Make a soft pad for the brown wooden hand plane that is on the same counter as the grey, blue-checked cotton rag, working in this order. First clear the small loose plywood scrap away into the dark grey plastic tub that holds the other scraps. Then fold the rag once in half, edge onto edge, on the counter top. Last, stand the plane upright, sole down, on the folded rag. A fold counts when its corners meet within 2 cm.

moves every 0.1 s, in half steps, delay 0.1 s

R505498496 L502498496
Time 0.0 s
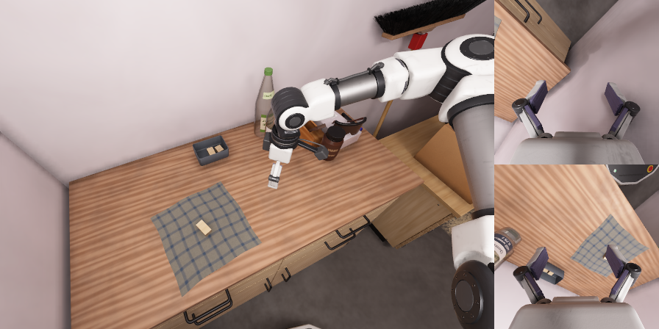C553 R522630340500600500467500406096e599555341 L412630219500600500467500406096e472535186

R505502496 L502504496
R503514497e494510500 L502516496e496526501
R503532497e494528500 L503534497e497544503
R503548497e494542500 L502548499e497558503
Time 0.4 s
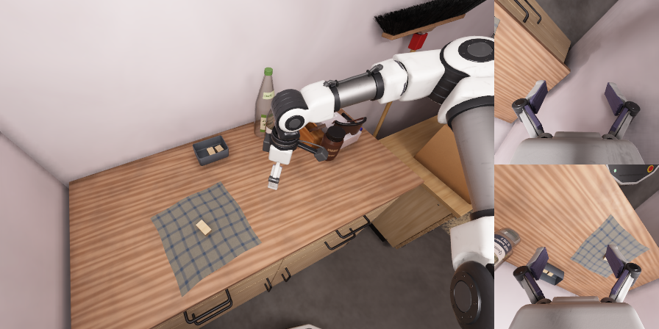C553 R522632339500600500467500406096e599556341 L412632219500600500467500406096e472536186

R504556499e493544501 L502556499e494560502
R504554499e493542501 L502554496e494558502
R505548496e494540500 L502548496e496554501
R505542496e494538500 L502542496e497552500
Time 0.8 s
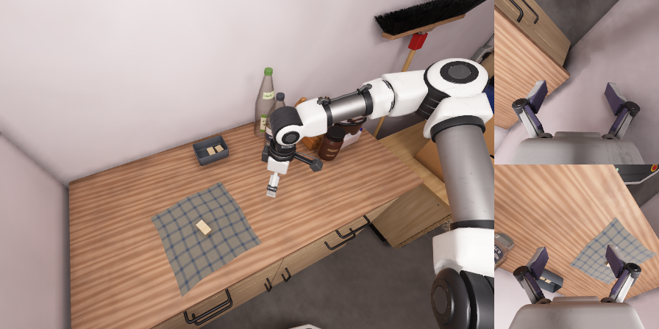C553 R522643340500600500467500406096e598566341 L412643219500600500467500406096e472546186

R505536496e496538498 L503538497e498550501
R503524497e497530497 L503526497e500542500
R503510497
hold
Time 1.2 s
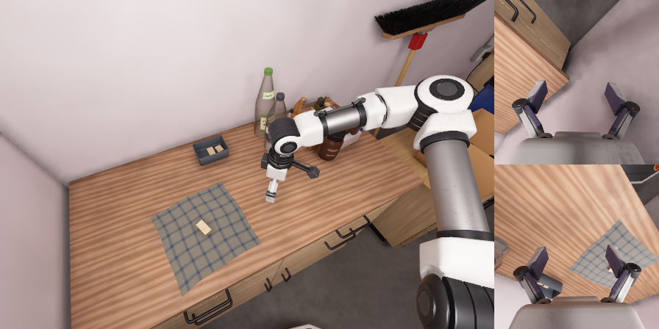C553 R522650340500600500467500406096e599574341 L412650219500600500467500406096e472554186

hold
L502502496
hold
R503498497500500500495
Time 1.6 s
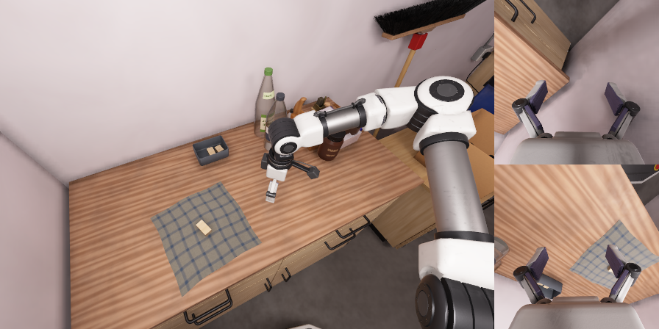C553 R522650340500600500467500406096e599575341 L412650219500600500467500406096e472555186

R491502492500504503500
R474506485500508506488
R448514476500514506500
R422518470501520507490
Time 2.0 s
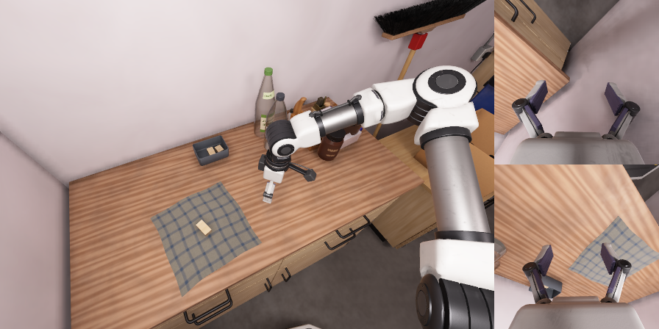C553 R519651338498600499464499407081e595569340 L412650219500600500467500406096e472555186

R405522466501522507500
R397526462502522509491
R397528462504524507500
R398528461504524507496
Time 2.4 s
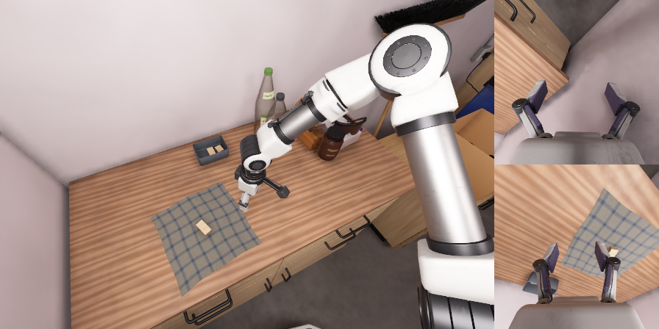C553 R501656331496600501451499413064e563546329 L412650219500600500467500406096e472555186

R398528461505524509500
R398530461505522509500
R402530462506520508500
R408528463506520508500
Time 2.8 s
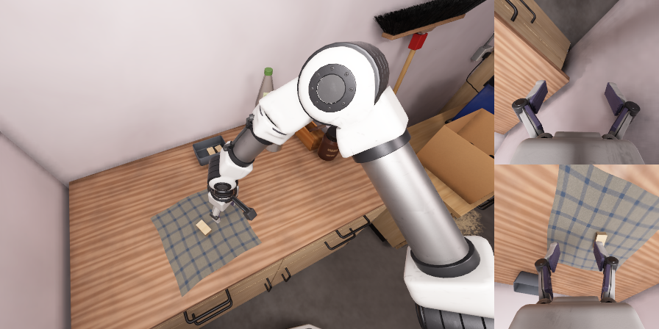C553 R483661325494600506439500421060e533543313 L412650219500600500467500406096e473555186

R427520470504516507500
R451514476501512507500
R476506487
R492502494501502504500
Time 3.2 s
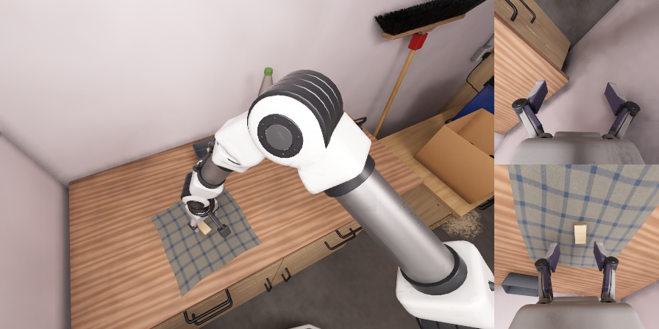C553 R467667319491599510430501429060e517547300 L412650219500600500467500406096e473555186

hold
hold
hold
hold
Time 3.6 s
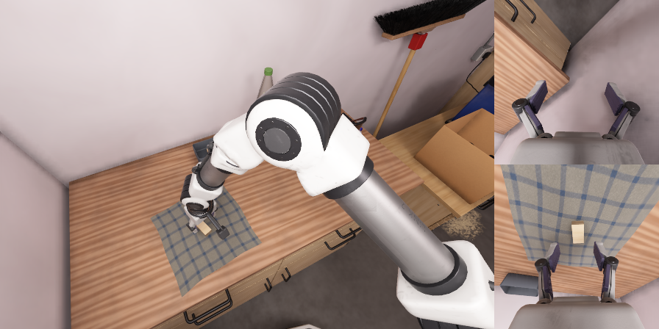C553 R467667319490599510430500429060e515547299 L412650219500600500467500406096e473555186

hold
R505496496
R506494495
hold
hold
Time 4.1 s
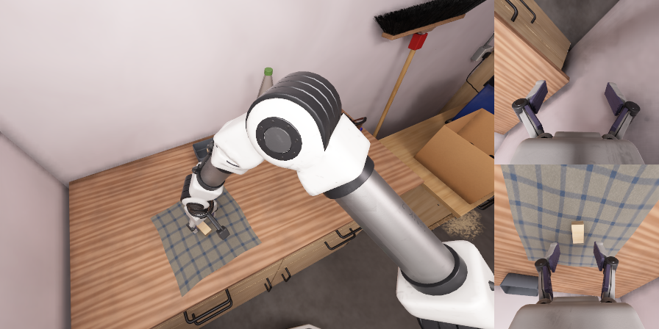C553 R467667318490599510430500429060e516547299 L412650219500600500467500406096e473555186

hold
R499518498500500500496
R494538500500502500493
R493556501
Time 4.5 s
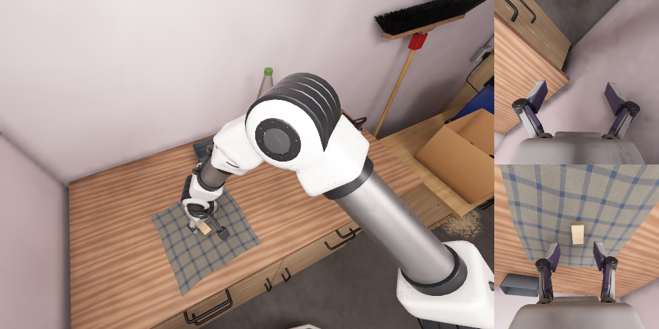C553 R467669318490599510430500429053e515548299 L412650219500600500467500406096e473555186

R493558501
R494552500
R497540500
R500522500
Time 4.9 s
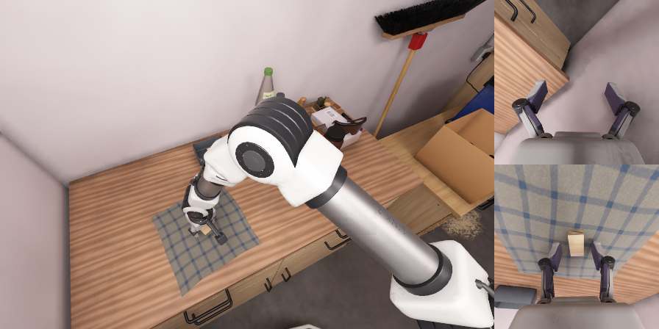C553 R465680319490599510429500429053e510557300 L412650219500600500467500406096e473555186

hold
hold
R503498497500500500460
hold
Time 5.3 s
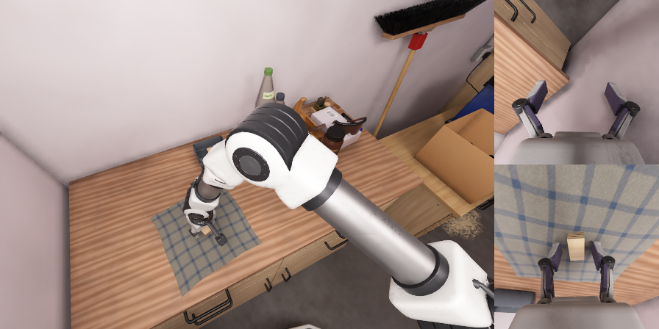C553 R465682319490599510429500429053e508559300 L412650219500600500467500406096e473555186

hold
hold
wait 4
R502494496
R502476496
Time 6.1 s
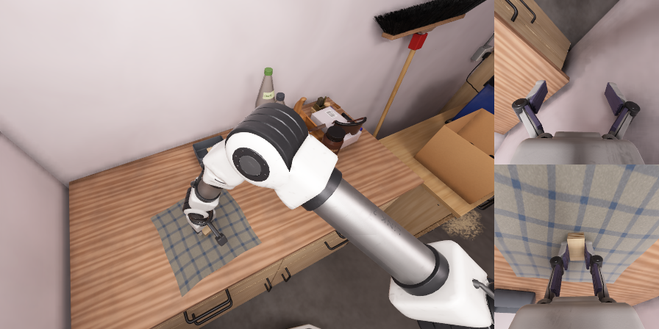C553 R465682319490599510429500429025e508559300 L412650219500600500467500406096e473555186

R503454500
R503428513503502500500
R505414527504504502500
R505424559505508503500
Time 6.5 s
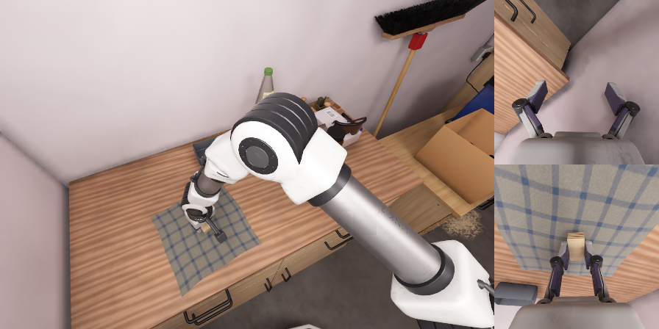C553 R465674320490599510429500430025e512554300 L412650219500600500467500406096e473555186

R507446586507512505500
R507474610510514505500
R505490620512516505500
R504498622514516507500
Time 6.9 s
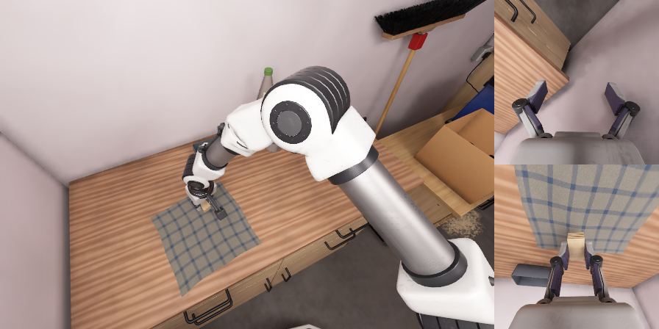C553 R466663335487598514425499434025e521550308 L412650219500600500467500406096e472555186

R504498622514518507500
R507498623514518507500
R507496623515516508500
R507498623515516508500
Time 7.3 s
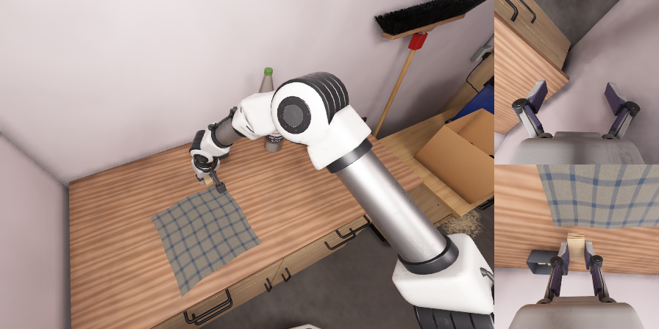C553 R466663357485597521418500442025e526558318 L412650219500600500467500406096e473555186

R507498623514516507500
R505498620514516507500
R505498611514514507500
R506498584512512505500
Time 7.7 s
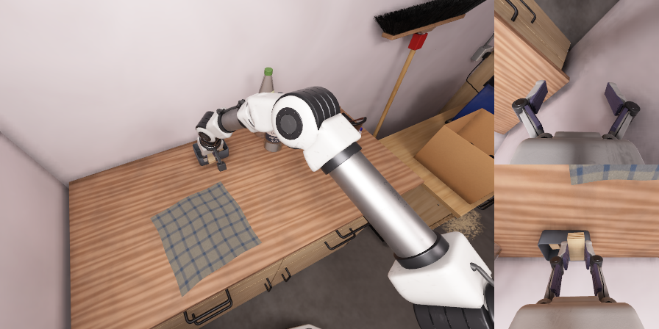C553 R466663384483594530412500452025e527569324 L412650219500600500467500406096e473555186

R506496556510508505500
R502496527
hold
hold
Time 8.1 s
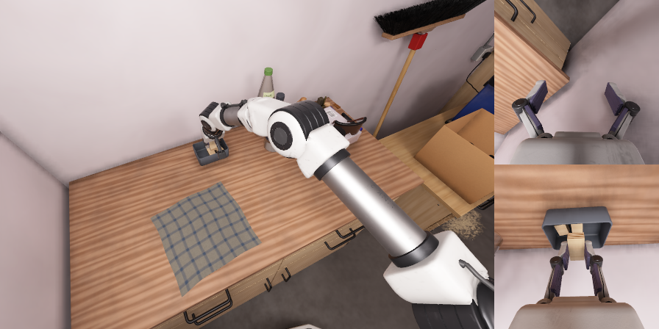C553 R467663397483592536409500457025e526577326 L412650219500600500467500406096e473555186

hold
hold
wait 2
R503496495
hold
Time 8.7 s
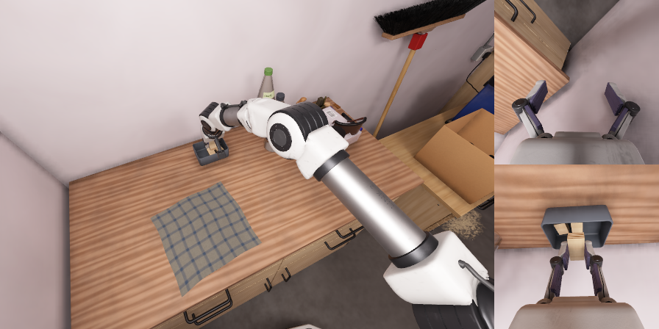C553 R466663397482591537410500457025e526577326 L412650219500600500467500406096e472555186

hold
R500512503
R495526510
R493540514
R492540512
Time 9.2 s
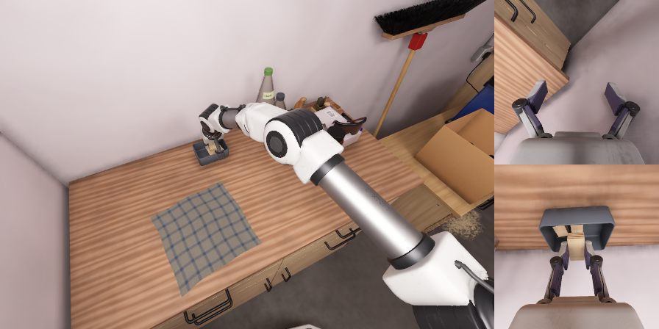C553 R466667399483591536409500458025e524581326 L412650219500600500467500406096e472555186

R497538505
R500530500501500502515
R505516496
hold
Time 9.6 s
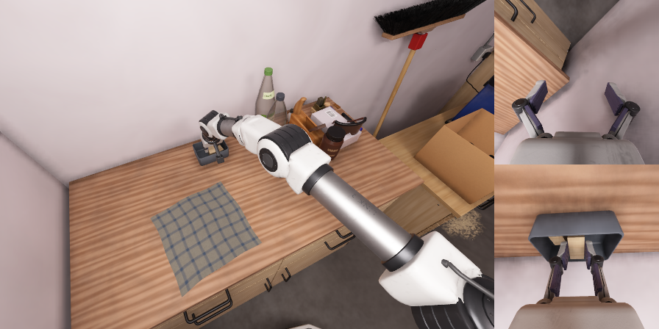C553 R464674401483591536409500458034e522592325 L412650219500600500467500406096e473555186

hold
hold
hold
R505478488
R510458478
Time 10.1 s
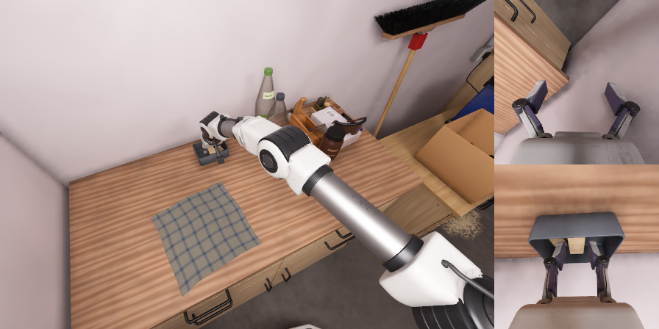C553 R464675401482591537409500458040e522593325 L412650219500600500467500406096e472555186

R513440466
R512440453496502498503
R503456432490508498500
R493478411485512497493
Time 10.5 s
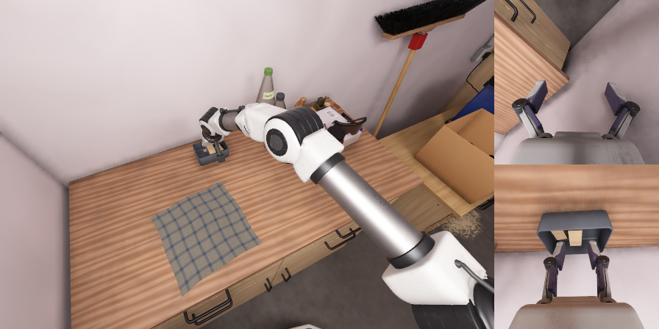C553 R466667397482591537410499457040e525578326 L412650219500600500467500406096e472555186

R486494391482514497500
R484500380480516496490
R486502373480518496500
R486504373480518496500
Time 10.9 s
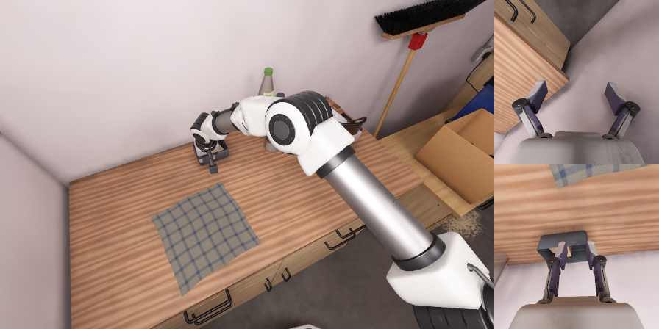C553 R464663380486595529407497465033e524567321 L412650219500600500467500406096e472555186

R487504371480518496500
R487506371482518497496
R489506373482518497500
R489506373485518497500
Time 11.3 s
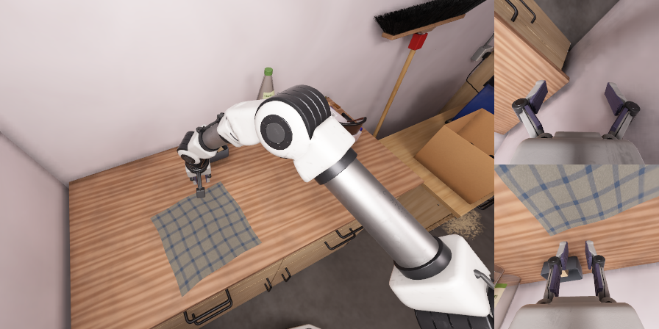C553 R461665353492598519403496478029e518560313 L412650219500600500467500406096e473555186

R489506373485518497500
R489508373487518498496
R490508372487520498500
R490508372487520498500
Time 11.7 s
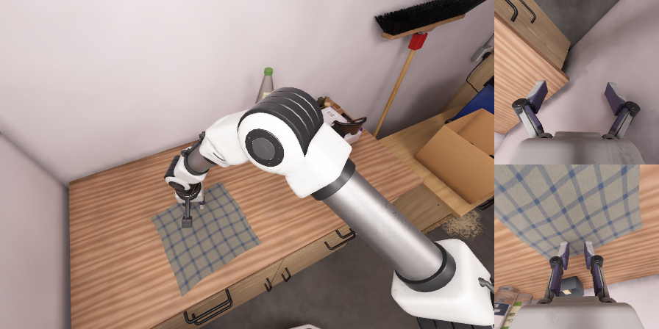C553 R459666329495599511401496490025e512554301 L412650219500600500467500406096e473555186

R492506373487520498500
R493506375490520498500
R492508373492520499500
R492508373492520499503
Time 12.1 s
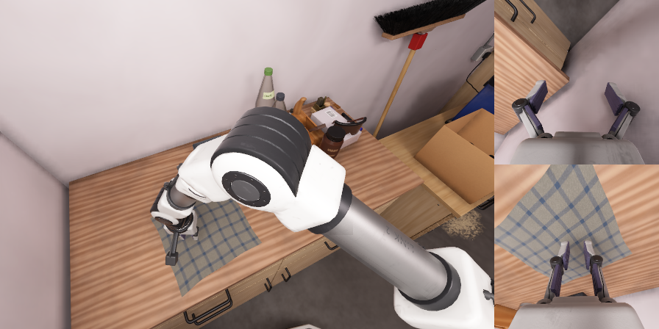C553 R457668308498600506400498502025e505551285 L412650219500600500467500406096e473555186

R493508377492520499500
R493508387492518499500
R496506412493516498496
R496504437494510500500
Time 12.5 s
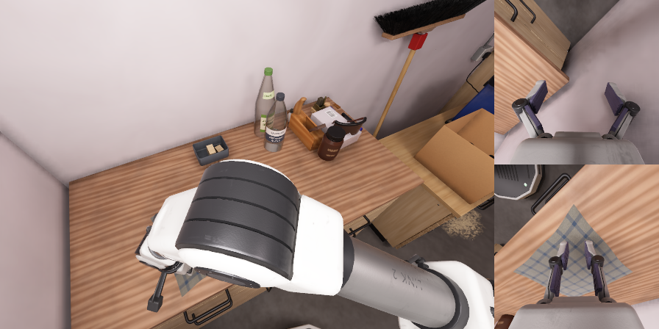C553 R456669282499600503401499517028e499550265 L412650219500600500467500406096e473555186

R498502467
R501500486496502501500
hold
hold
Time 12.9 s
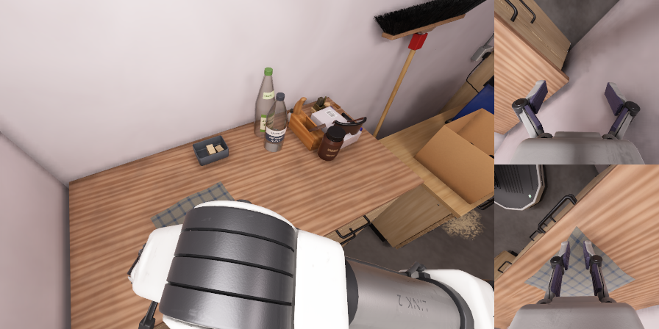C553 R456670274500600501402500521024e498550258 L412650219500600500467500406096e473555186

hold
R500500497
hold
hold
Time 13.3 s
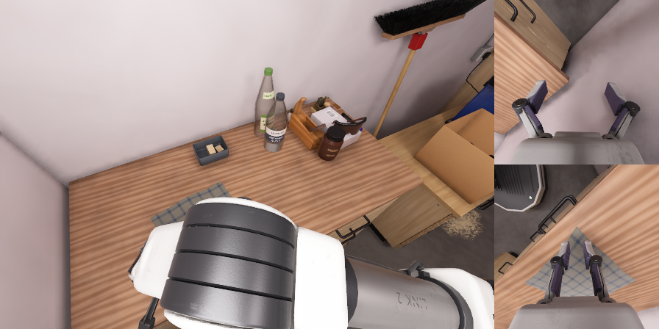C553 R456670274500600500402500522024e498550259 L412650219500600500467500406096e473555186

hold
hold
hold
R503498500
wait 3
R500518497
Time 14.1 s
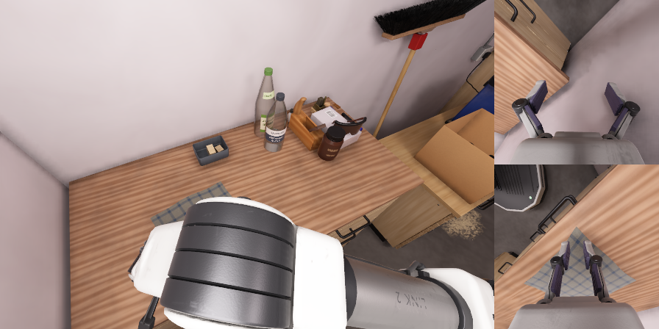C553 R456670274500600500402500522024e498550259 L412650219500600500467500406096e473555186

R499538493500498500500
R499552493500496500500
R499548493
R502542496
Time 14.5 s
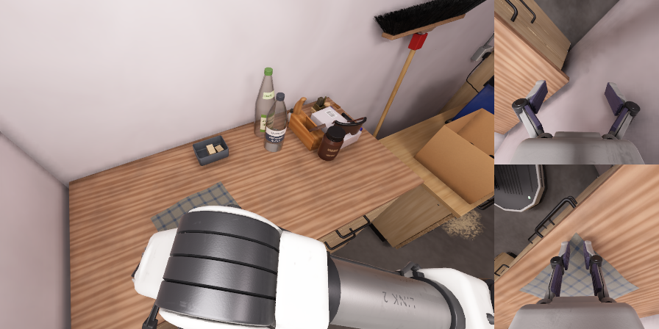C553 R455676273500600500402500521024e496555259 L412650219500600500467500406096e473555186

R502532496
R503516497
R503504497500500500492
R503502500
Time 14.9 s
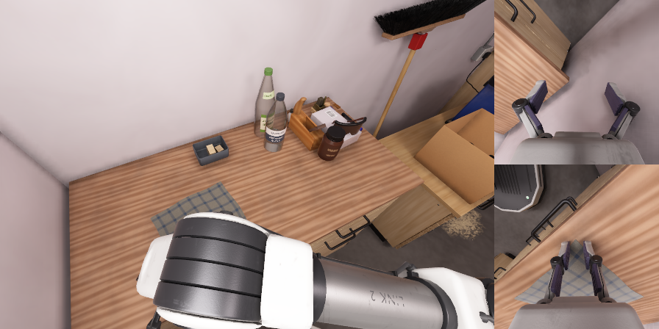C553 R455683273500600500402500520024e494560260 L412650219500600500467500406096e473555186

R503502500500500500490
R503502503
R504502502500500500495
R503502503500500500495
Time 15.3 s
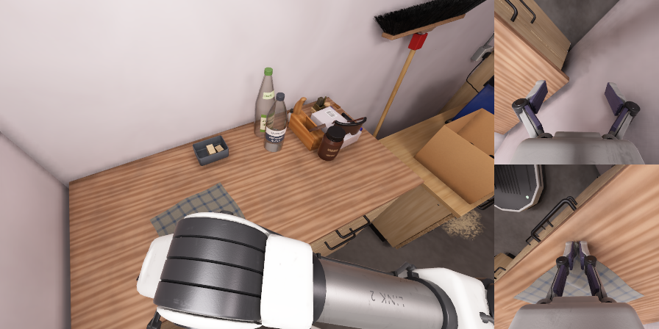C553 R455683273500600500402500520007e494560260 L412650219500600500467500406096e472555186

R504502502
hold
R504500502500498500500
R508482503500494500500
R516460507500490500500
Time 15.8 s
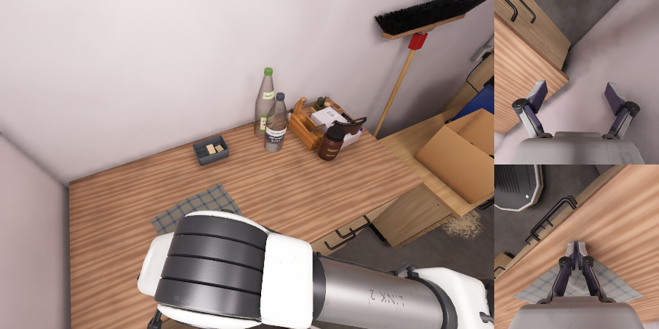C553 R455683274500600500402500519003e494560261 L412650219500600500467500406096e472555186

R530428514497480500500
R542410519497470500500
R555406527496458498500
R563414533497450497500
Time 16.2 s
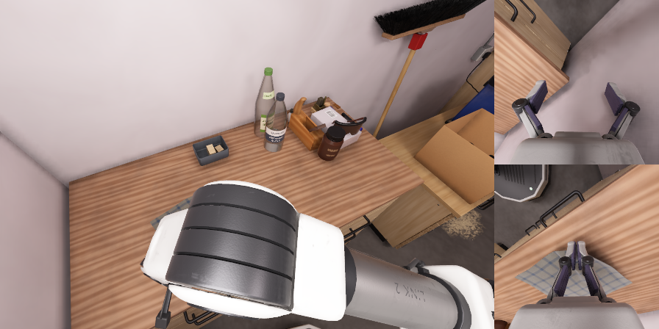C553 R461669277500600499400500504003e499549262 L412650219500600500467500406096e473555186

R567430538496444495500
R568448539496444495500
R566464541496446495500
R564476538497450497500 L502498499
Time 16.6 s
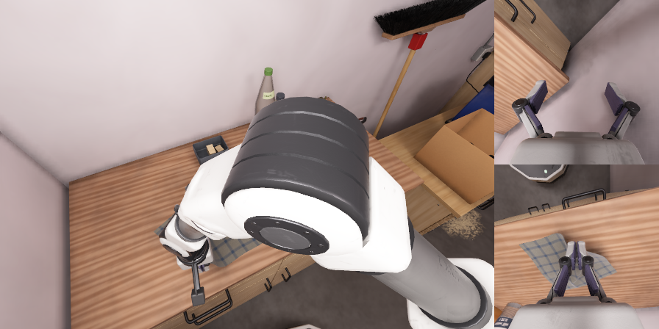C553 R473657285502600496405501468003e511536271 L412650219500600500467500406096e472555186

R550484528500460497500
R536490517500472497500
R516494507500486497500
R507496502
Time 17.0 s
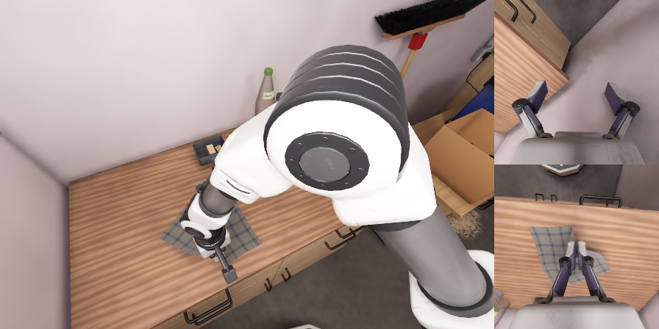C553 R482654290504600495416501446003e518532281 L412650219500600500467500406096e472555186

R502498499
R502498499502500499500
hold
hold
